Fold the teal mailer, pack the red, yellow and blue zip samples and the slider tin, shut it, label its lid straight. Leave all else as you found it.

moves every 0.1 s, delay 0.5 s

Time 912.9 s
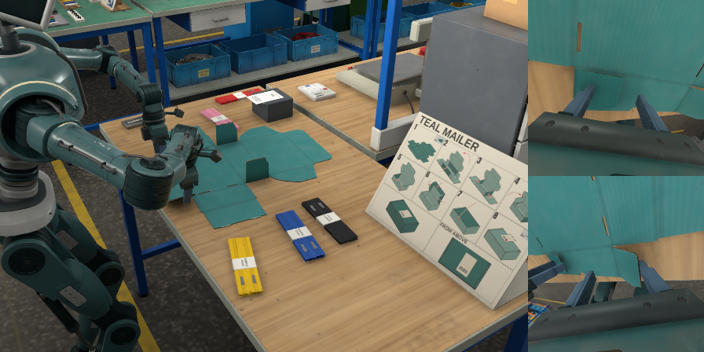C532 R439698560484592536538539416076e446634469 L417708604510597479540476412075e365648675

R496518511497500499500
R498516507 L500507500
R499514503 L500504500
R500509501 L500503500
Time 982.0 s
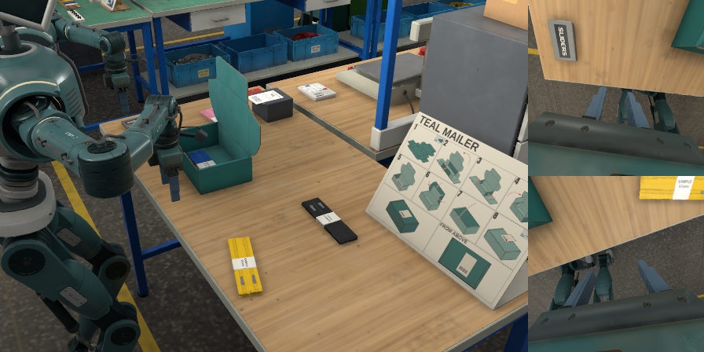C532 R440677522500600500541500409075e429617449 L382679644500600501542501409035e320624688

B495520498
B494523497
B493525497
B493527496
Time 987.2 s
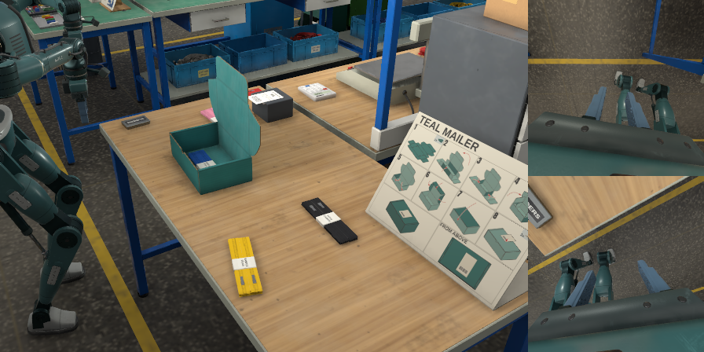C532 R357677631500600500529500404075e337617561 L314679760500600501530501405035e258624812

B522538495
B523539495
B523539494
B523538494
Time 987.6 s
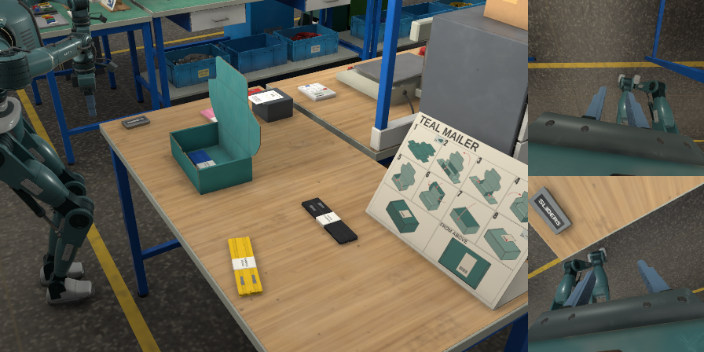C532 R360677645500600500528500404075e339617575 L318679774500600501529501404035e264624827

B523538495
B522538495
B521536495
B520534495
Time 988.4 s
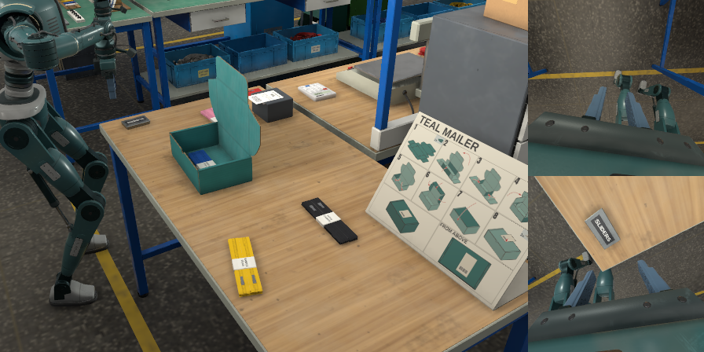C532 R368677679500600500525500403075e345617609 L330679809500600500526500403035e278624864

B511519497
B509515498
B507511499
B504507499
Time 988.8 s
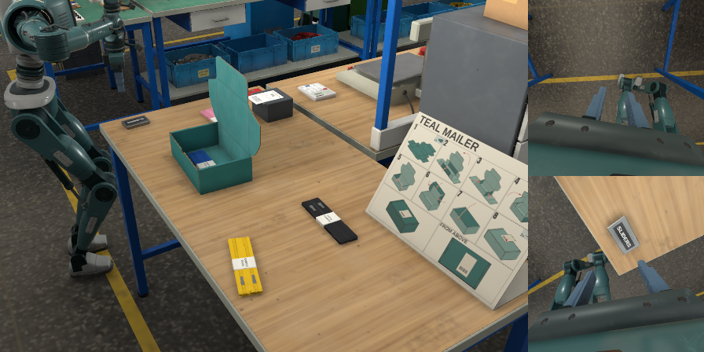C532 R371677692500600500524500403075e347617623 L336679823500600501525500403035e283624878

B502503500
B506501499
B517502498
B530505496
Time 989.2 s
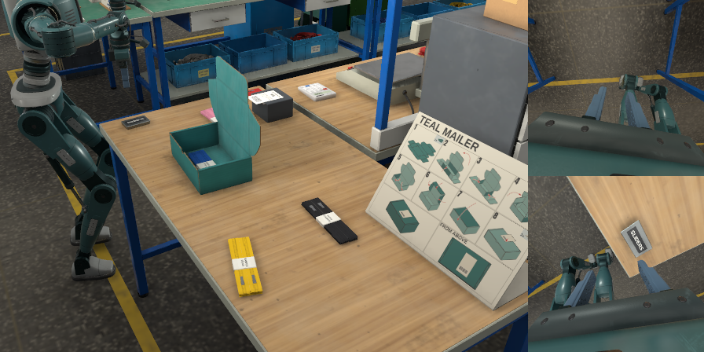C532 R373677700500600500523500403075e349617630 L339679831500600500524500403035e287624885

B542508495
B552510493
B558510492
B562511492
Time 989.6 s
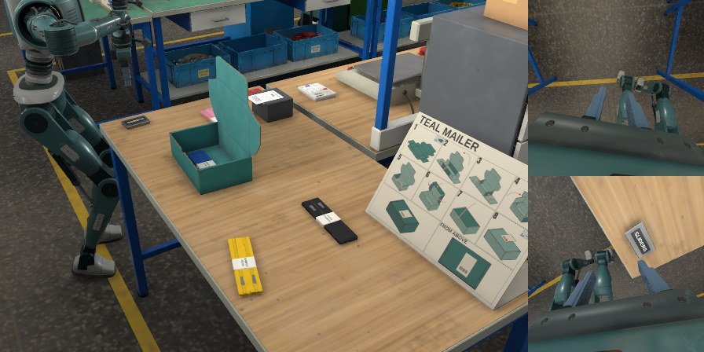C532 R375677701500600500523500403075e351617631 L340679832500600501523501403035e290624887

B564511492
B563511492
B560510492
B554510493
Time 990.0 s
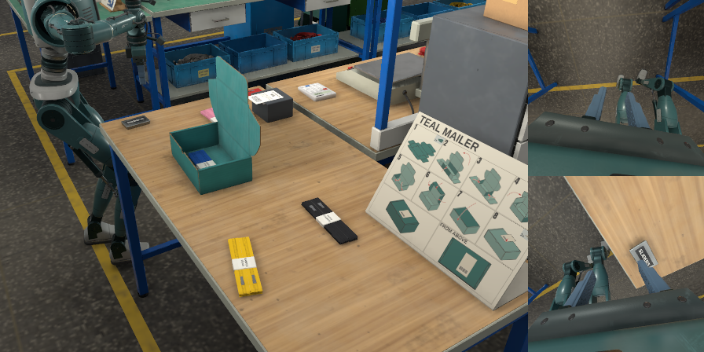C532 R392677708500600500521500402075e368617638 L360679839500600501522500402035e312624895

B546508494
B535506496
B524504497
B512502498
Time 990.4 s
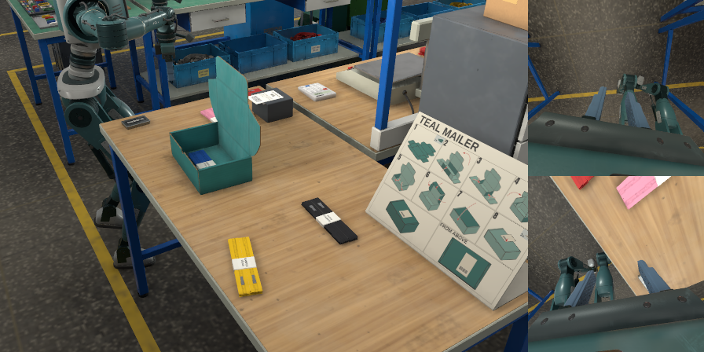C532 R416677716500600500519500402075e391617647 L387679848500600500520500402035e341624905

hold
hold
hold
hold
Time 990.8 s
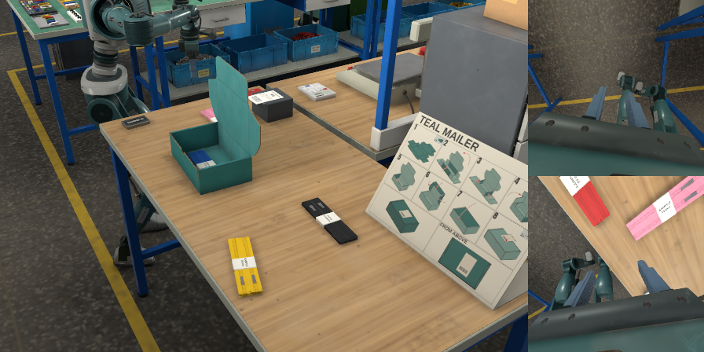C532 R433677721500600500517500402075e405617652 L406679853500600500518500402035e358624911

hold
hold
R518503510500495500515
R538506521500490500500
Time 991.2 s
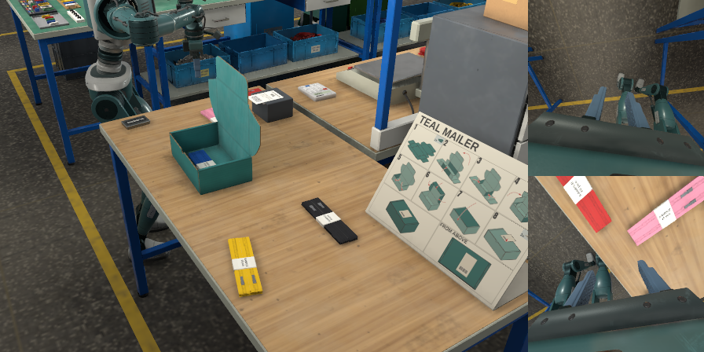C532 R434677721500600500517500401075e405617652 L407679854500600501518501402035e359624911

R546508527500488500500
R546508527500488500500
R545508526500488500500e536494534
R546508526500488500500e533496535
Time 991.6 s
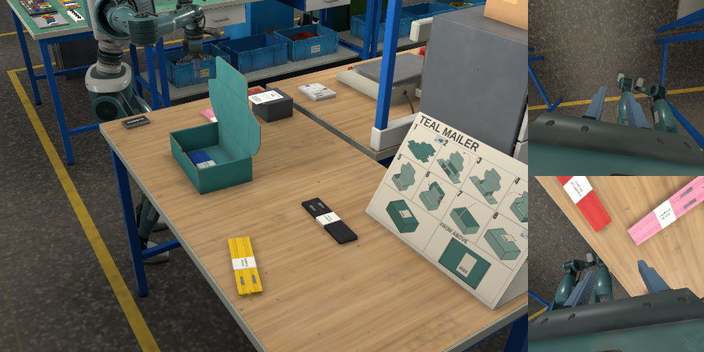C532 R435677721500600500518500402076e408616654 L408679854500600501518501402035e359624911

R546507526501488499500e529499535
R543507524501489499500
R527504515500493499500
R510502506500497499500
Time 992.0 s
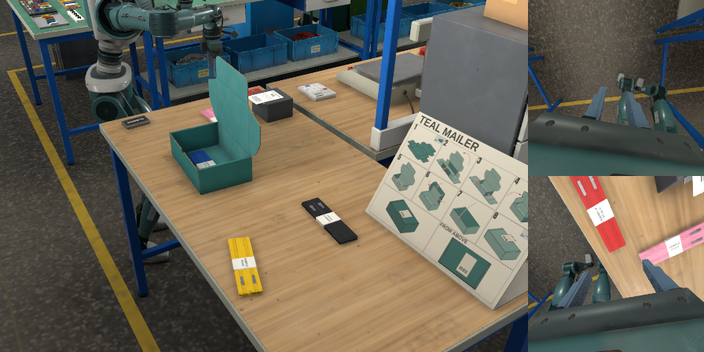C532 R454680732500600500534500406090e425613667 L408679854500600501518501402035e359624911

hold
hold
hold
hold
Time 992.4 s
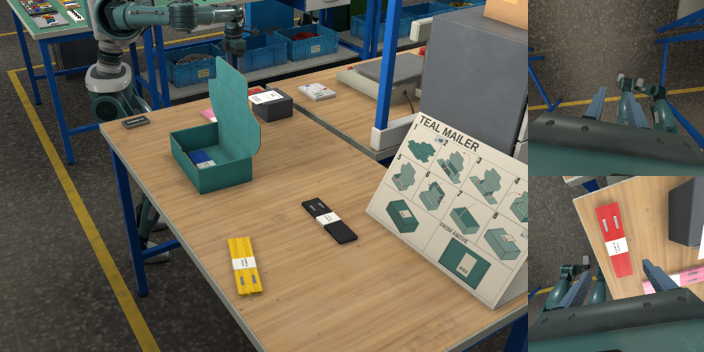C532 R472683743500600500549500413090e435614680 L408679854500600501518501402035e359624911

R499521497
R498543495
R498551494
R499546496500501500500e504518505
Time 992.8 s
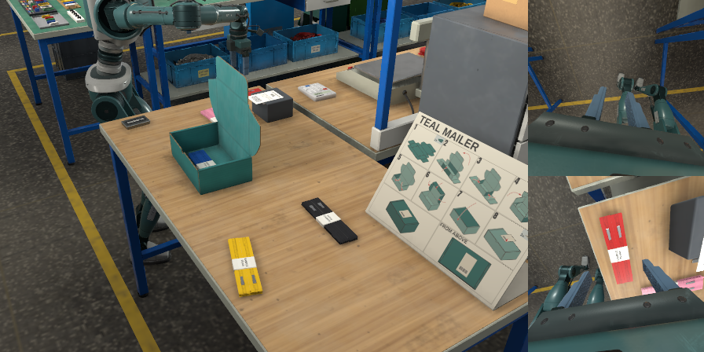C532 R473684743500600500550500414090e435614680 L408679854500600501518501402035e359624911

R499537498e504513505
R499527499
R500515499
R500505500
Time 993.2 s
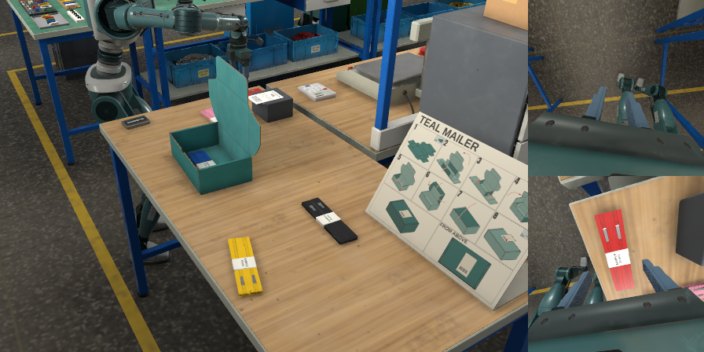C532 R472698741500600500550500414090e436620680 L408679854500600501518501402035e359624911

hold
hold
hold
hold
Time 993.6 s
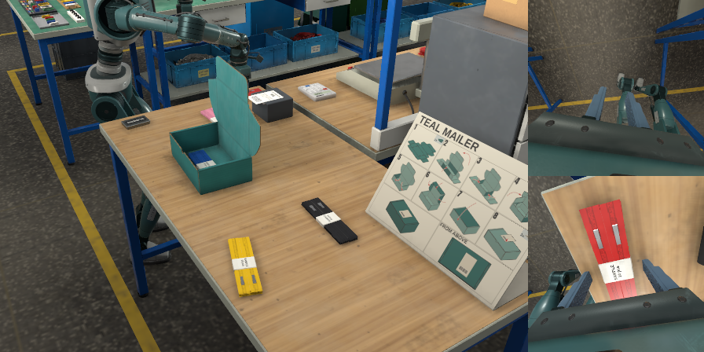C532 R472710741500600500549500413090e437625682 L408679854500600501518501402035e359624911

hold
hold
R499500500
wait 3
R500500500500500500460
R500500500500500500460
R500500500500500500460
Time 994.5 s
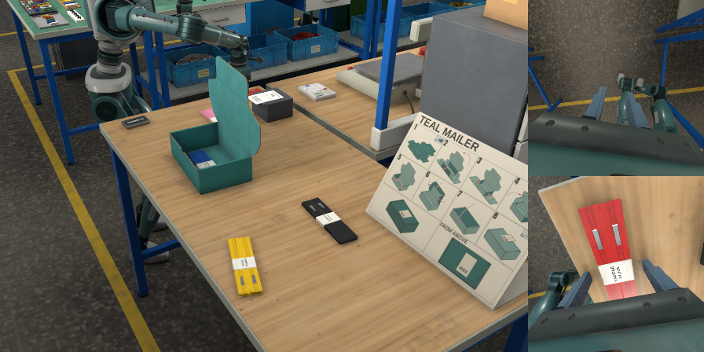C532 R472710741500600500549500413090e437625682 L408679854500600501518501402035e359624911

R500500500500500500460
R500500500500500500460
R500500500500500500460
R500500500500500500490
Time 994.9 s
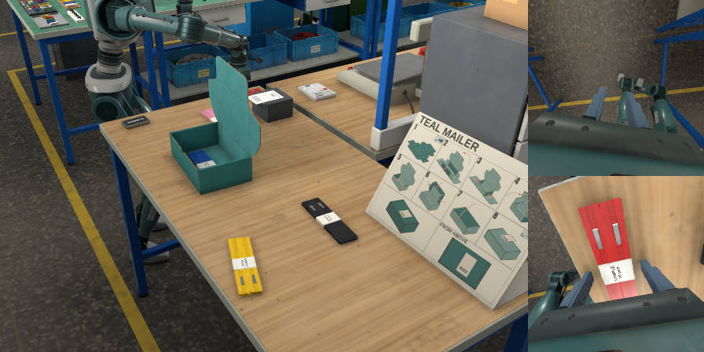C532 R472710741500600500549500413075e437625682 L408679854500600501518501402035e359624911

R500500500500500500490
R500500500500500500490
hold
hold
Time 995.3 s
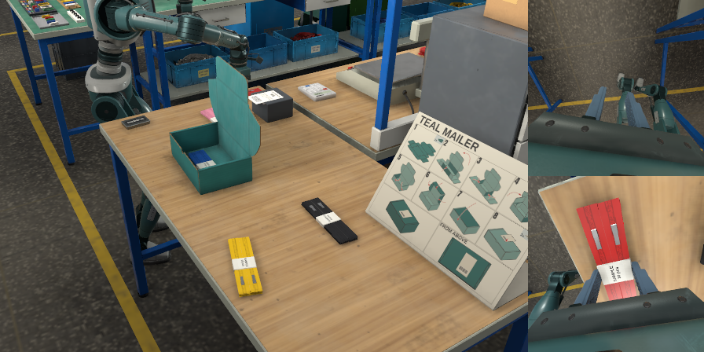C532 R472710741500600500549500413053e437625682 L408679854500600501518501402035e359624911

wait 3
R500492500
R500483500
R501467500
R501455499
R500447499e494476493
R497450497500502501500e493475493
R484468482500513501500e483486479
R470486464500526500500e469496462
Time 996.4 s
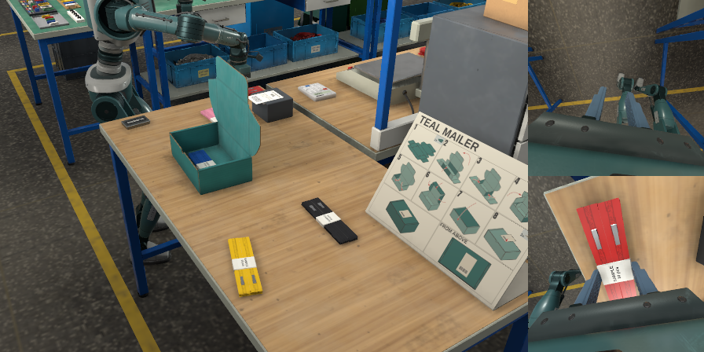C532 R472705741501600500549500413053e436622680 L408679854500600501518501402035e359624911

R462496455500533500500
R461496455499534500500
R461497456499534501500
R461497455499534500500
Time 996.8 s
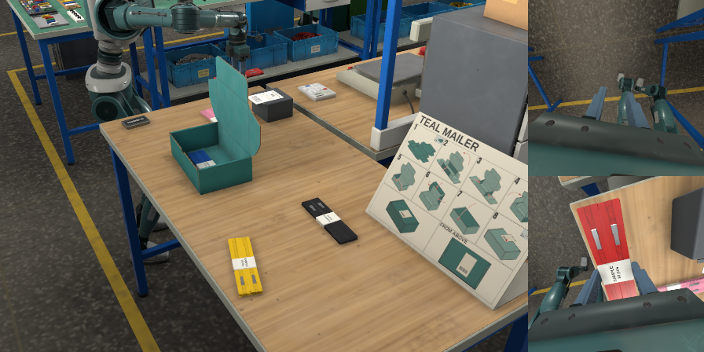C532 R471684740500600500547500412053e431613675 L408679854500600500518500402035e359624911

R461497455499534500500
R461497455499534500500
R461497455500533501500
R461497455500533501500
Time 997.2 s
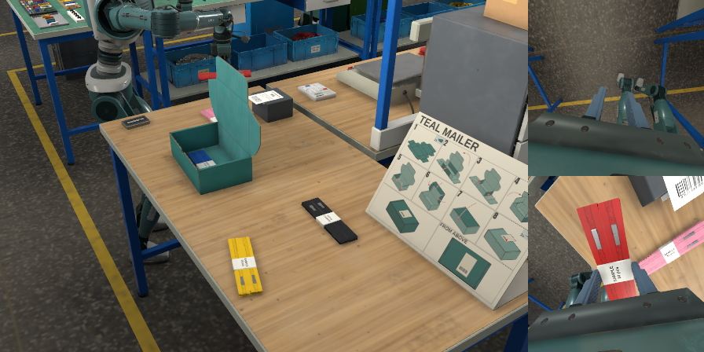C532 R455682721501600500502500400053e413616657 L408679854500600500518500402035e359623911

R461496455499533500500e428528496
R463496455499531500500
R471498454499527501500
R482500452499522501500
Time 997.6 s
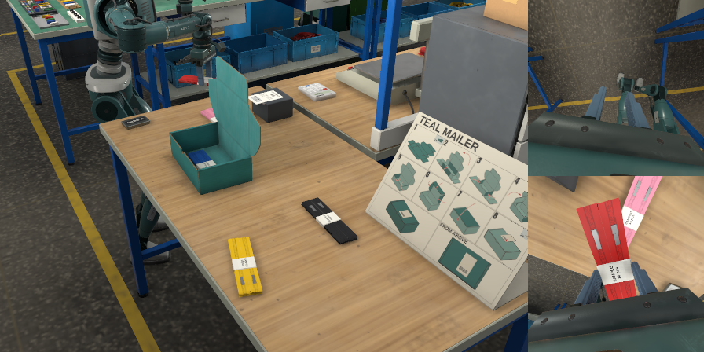C532 R439680702501600500454500411053e385624645 L408679854500600500518500402035e359623911

R501501450499513501500e480498504
R517502446
R525503446
R527503446
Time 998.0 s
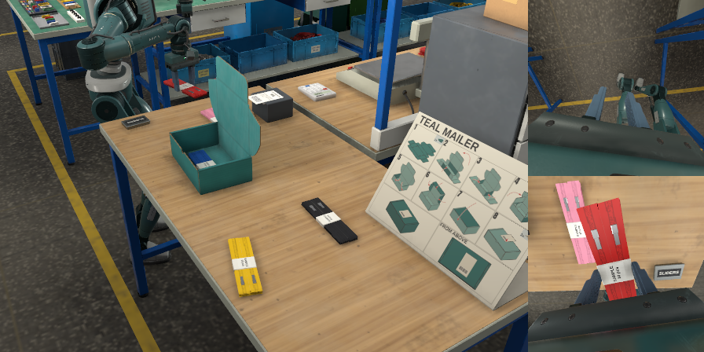C532 R423679683501600501419501441053e356635645 L408679854500600500518500402035e359623911

R527503445e520496496
R528503445e523497496
R528503446
R527503446
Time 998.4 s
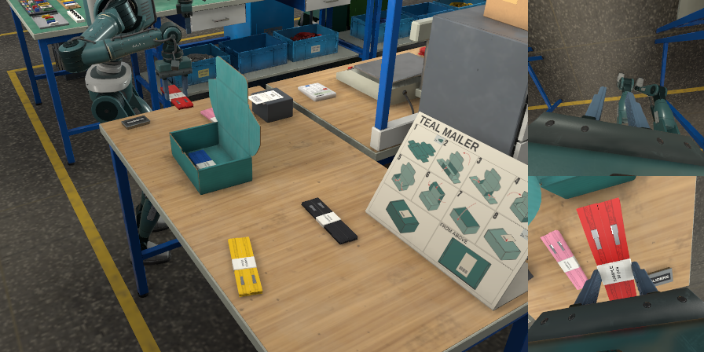C532 R425679662499600500411500455053e353633646 L408679854500600500518500402035e359623911

R527503446500500499500
R527503446
R526503448
R525503452
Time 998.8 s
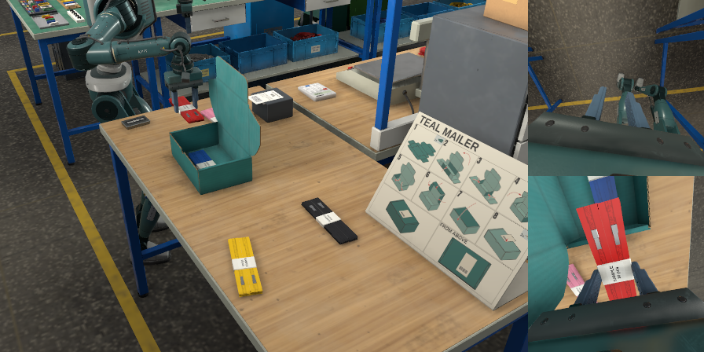C532 R436680639500600500411500455053e363631644 L408679854500600501518500402035e359623911

R518501467
R508500485
hold
hold
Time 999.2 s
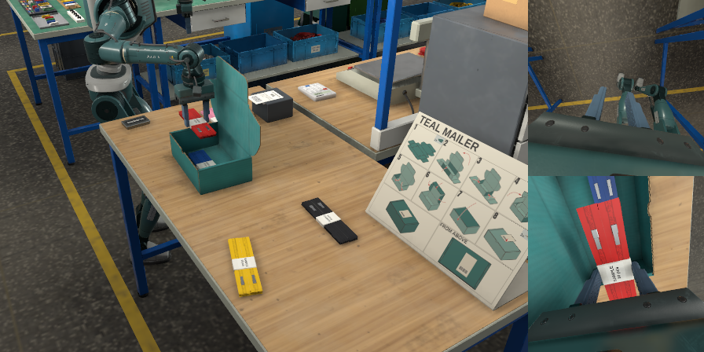C532 R446682617500600501411501455053e379625644 L408679854500600501518500402035e359623911

hold
hold
hold
R501501500
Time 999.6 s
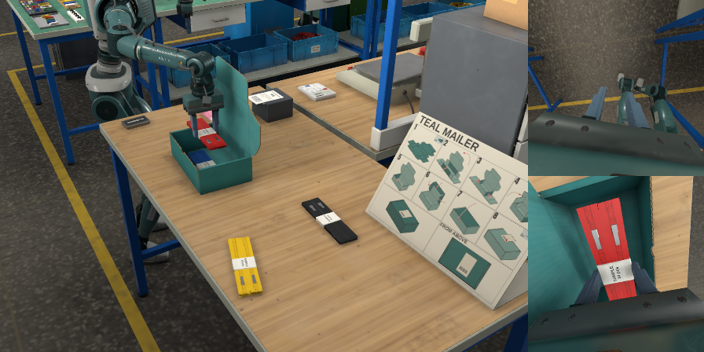C532 R452682606500600500411500455053e389623646 L408679854500600501518500402035e359623911

hold
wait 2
R499520500
R499539501
R499546500
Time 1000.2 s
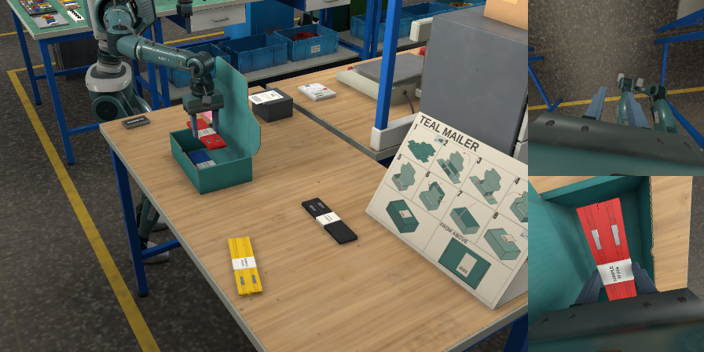C532 R452682606500600500411500455053e389623646 L408679854500600501518500402035e359623911

R500542500
R500534500500500500500
R500526501
R500514500
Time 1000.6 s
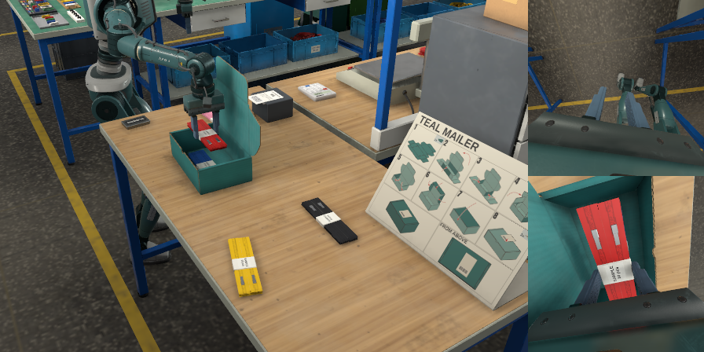C532 R452688606500600500411500455053e390624646 L408679854500600500518500402035e359623911

hold
hold
hold
R500500500500500500522
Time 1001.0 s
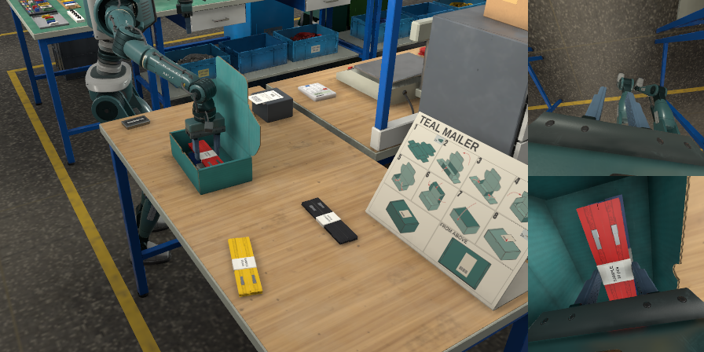C532 R452704606500600500411500455053e395626648 L408679854500600501518500402035e359623911

hold
hold
R500500500
hold
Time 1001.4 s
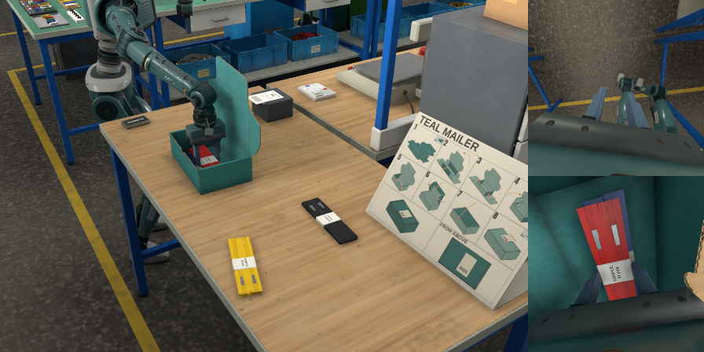C532 R452706606500600500411500455053e396626648 L408679854500600501518500402035e359623911

hold
hold
hold
R500496500
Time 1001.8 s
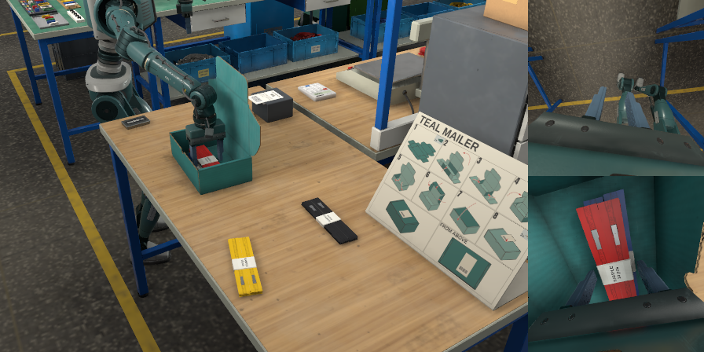C532 R452706606500600500411500455075e395626648 L408679854500600501518500402035e359623911

R501489500
R501477500
R500464500
R500455500
R500452500
R495462510
R487480528e467507495
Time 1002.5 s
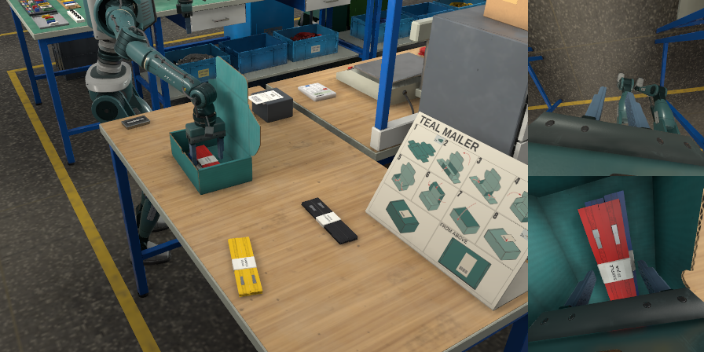C532 R452703606500600500411500455075e394625647 L408679854500600501518501402035e359623911

R479492541e457514495
R476495548e457517497
R476496551500500500500e463512499
R475496552e467509501
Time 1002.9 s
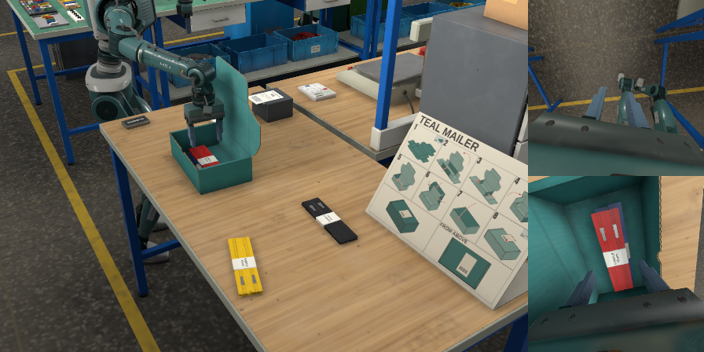C532 R452685606501600500411501455075e387623645 L408679854500600501518501402035e359623911

R473496554e468510503
R474496553e473510504
R475496553501499501500e479508504
R478497554501496501500
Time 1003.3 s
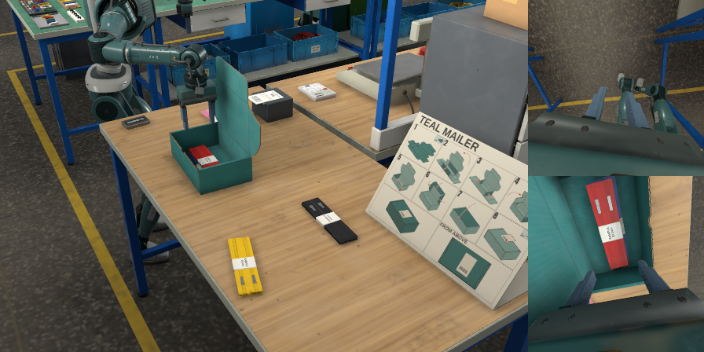C532 R444680623501600500411501455075e369629643 L408679854500600501518501402035e359623911

R483498554501491501500
R492499555501482501500
R501500557501474501500e521495496
R505501558501469501500e531493495
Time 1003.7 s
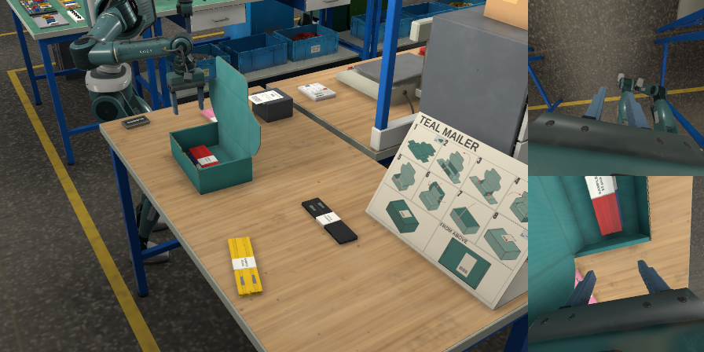C532 R433678646501600499411500455075e357633645 L408679854500600501518501402035e359623911

R507500558501467501500e539488495
R507500557502466501500e545486498
R507501557501466501500
R507501558501466501500
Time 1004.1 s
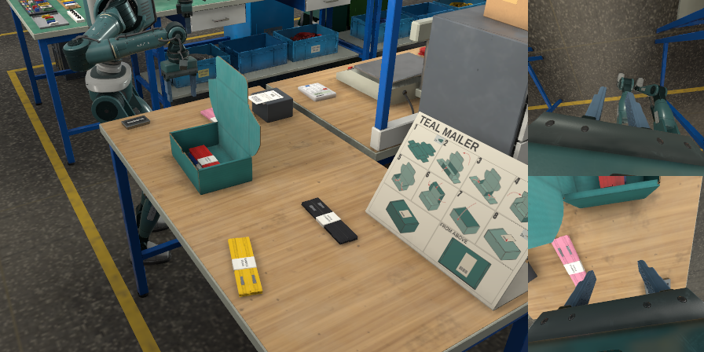C532 R428677669501600499421500439075e359632644 L408679854500600501518501402035e359623911

R507501559501465501500
R507500559501465501500
R506500551501469500500
R503501530501482500500
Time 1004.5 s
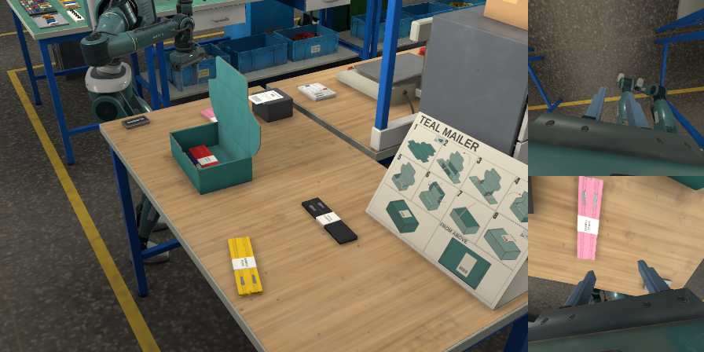C532 R431677693501600499458500409075e378626644 L408679854500600501518501402035e359623911

hold
hold
hold
B498500500
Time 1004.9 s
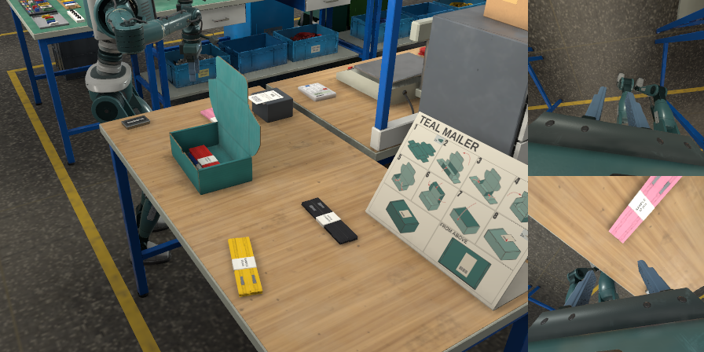C532 R434677718500600499507499400075e404618651 L408679854500600501518501402035e359623911

B492498501
B481496503
B468494505
B457492506
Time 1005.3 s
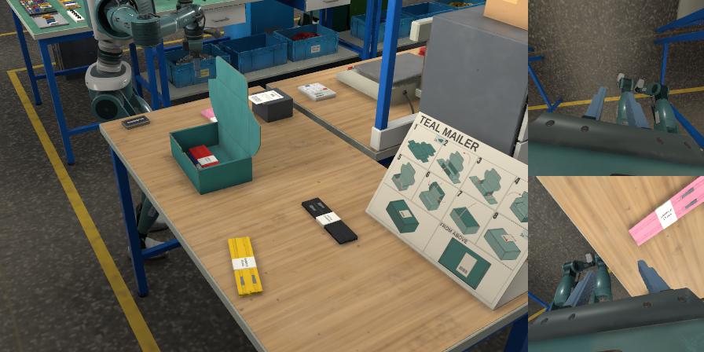C532 R434677722500600500517499402075e407618653 L408679854500600501518501402035e359623911

B448490508
B441488509
B436487510
B435487510
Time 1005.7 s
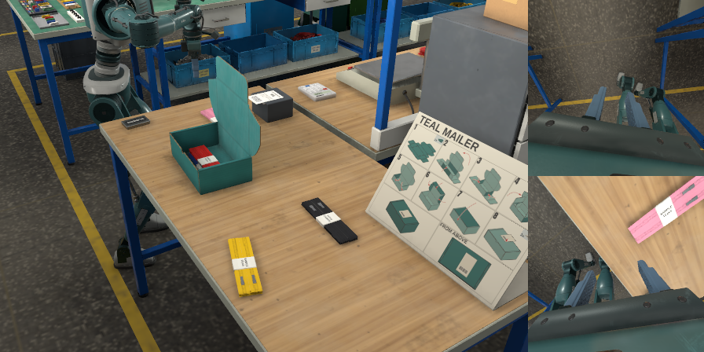C532 R430678721500600500518500402075e401618651 L403680852500600500518500402035e351623908

B436487509
B439488509
B446489508
B453490507
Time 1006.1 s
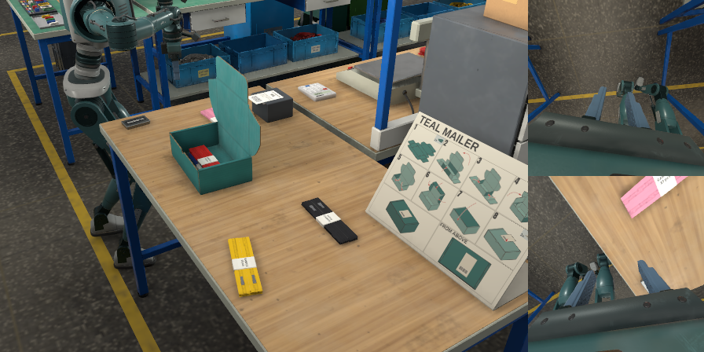C532 R409678715500600500520500402075e381618643 L379679845500600500521500402035e324623899

B463492505
B474495504
B486498503
B495499501
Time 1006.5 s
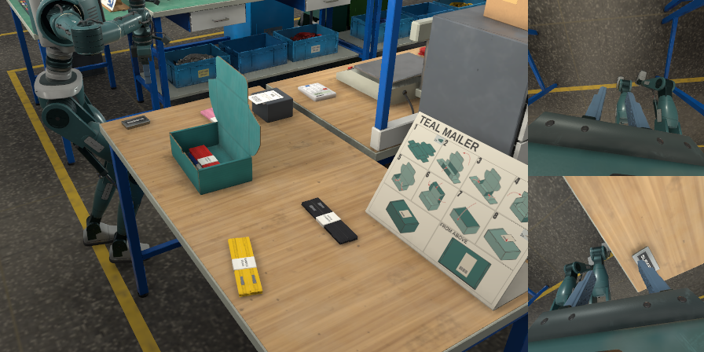C532 R385677706500600500523500403075e359618634 L351679836500600501523501403035e296623889

B498496500
B496492501
B493488502
B490484503
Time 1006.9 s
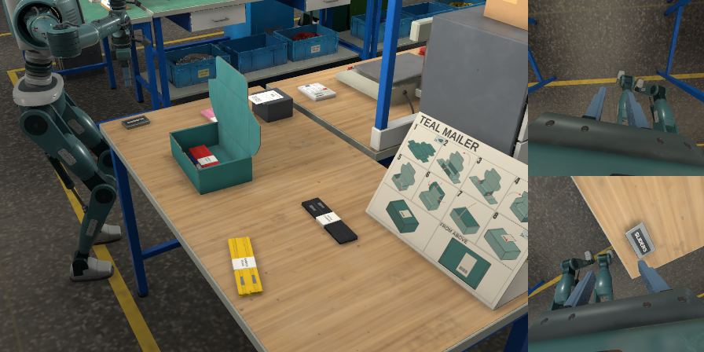C532 R372677701501600500524500403075e350618630 L336679830500600501525501403035e283623884

B488479503
B485475504
B484473505
B482470505
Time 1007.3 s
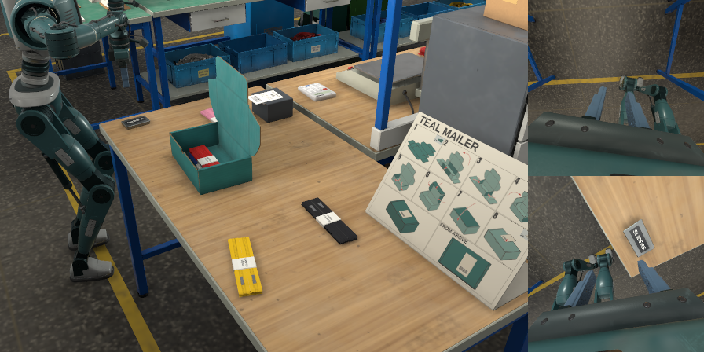C532 R372678699500600500524500403075e349618627 L336679828500600500525500403035e282623881

B481467505
B480465506
B479464506
B478462506
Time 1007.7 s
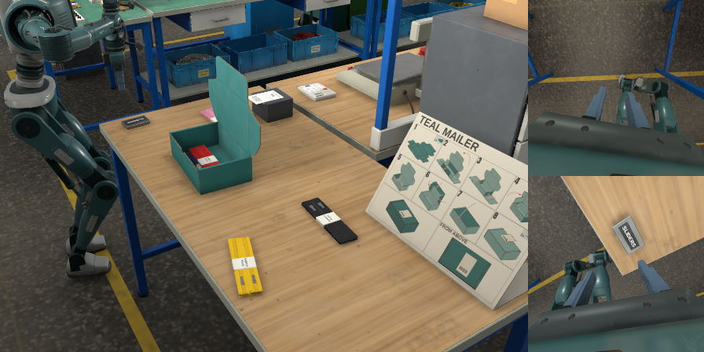C532 R369678690500600500525500403075e348618617 L332679818500600501526500403035e277623869

B477461506
B478461507
B478461506
B478462506
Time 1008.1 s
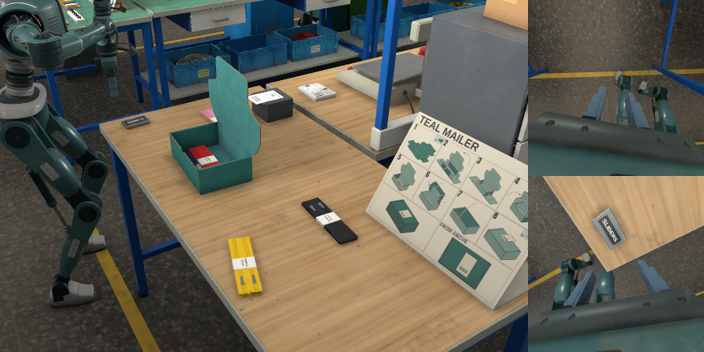C532 R366678675500600500527500404075e345618602 L326679803500600501528501404035e271623853

B478463506
B479464506
B481466506
B482469505
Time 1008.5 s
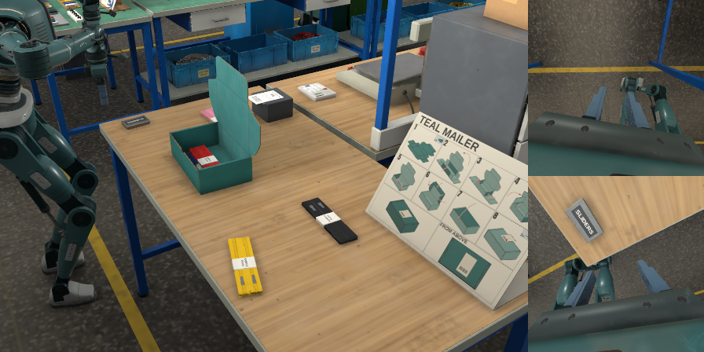C532 R362677659500600500529500404075e343618584 L320679786500600501529501404035e263623834

B484472505
B485475504
B487478504
B489481503
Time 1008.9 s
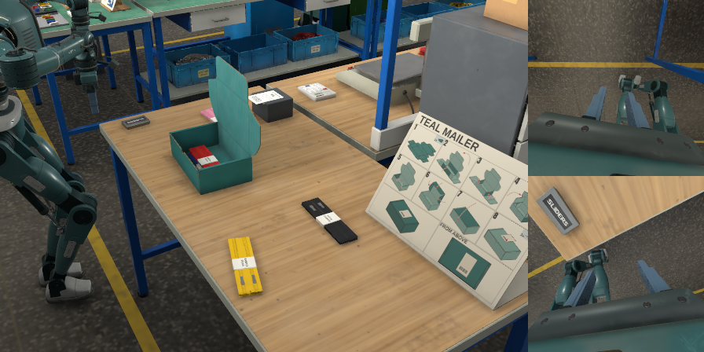C532 R358677642500600500530500405075e341618568 L314679769500600501531501405035e257623817

B492486502
B495490501
B497495501
B499498501
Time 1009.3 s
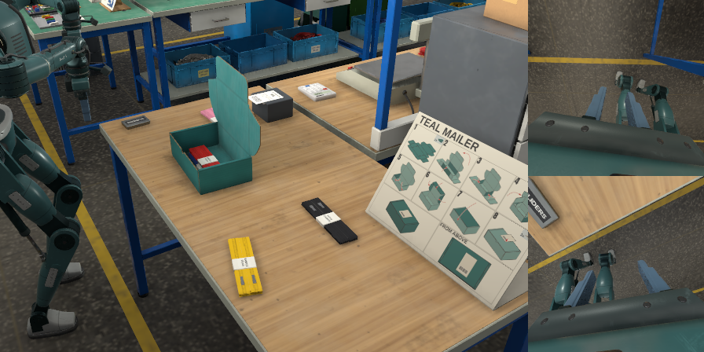C532 R356677631500600500532500405075e339618557 L310679757500600501532501405035e253623804

B500498500
B501496500
B502493501
B503490502
